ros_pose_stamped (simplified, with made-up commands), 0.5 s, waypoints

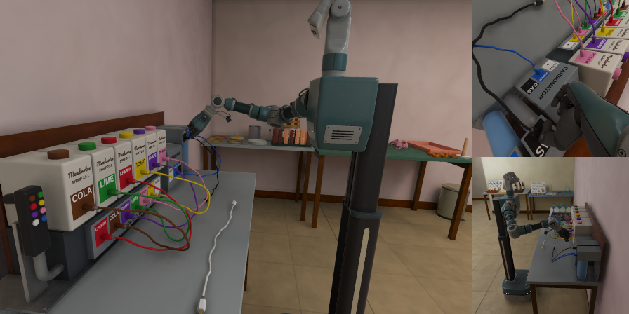R 640 -442 1076, 62 -45 -64, 19 88 -44, 16, tips 18 25 106, 17 69 108, 6 44 73, -10 40 63, -21 39 59. Base. Camera 266 897 1290, 10 -97 -23, -99 -11 3
pose: {position: {x: 0.6401, y: -0.4420, z: 1.0761}, orientation: {x: 0.010, y: 0.905, z: -0.245, w: 0.348}}
gripper: {position: 0.0162}
thumb: {thumb_x: 0.0177, thumb_y: 0.0251, thumb_z: 0.1060}
index: {index_x: 0.0170, index_y: 0.0690, index_z: 0.1079}
middle: {middle_x: 0.0062, middle_y: 0.0436, middle_z: 0.0730}
ring: {ring_x: -0.0097, ring_y: 0.0405, ring_z: 0.0632}
little: {little_x: -0.0213, little_y: 0.0391, little_z: 0.0589}
base: {forward: 0.0000, left: 0.0000, turn_left: 0.000}

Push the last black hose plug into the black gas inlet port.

pose: {position: {x: 0.6165, y: -0.4056, z: 1.0783}, orientation: {x: 0.171, y: 0.931, z: -0.176, w: 0.270}}
gripper: {position: 0.0164}
thumb: {thumb_x: 0.0177, thumb_y: 0.0252, thumb_z: 0.1062}
index: {index_x: 0.0170, index_y: 0.0688, index_z: 0.1075}
middle: {middle_x: 0.0062, middle_y: 0.0434, middle_z: 0.0739}
ring: {ring_x: -0.0097, ring_y: 0.0405, ring_z: 0.0651}
little: {little_x: -0.0207, little_y: 0.0395, little_z: 0.0597}
base: {forward: 0.0001, left: 0.0000, turn_left: 0.000}
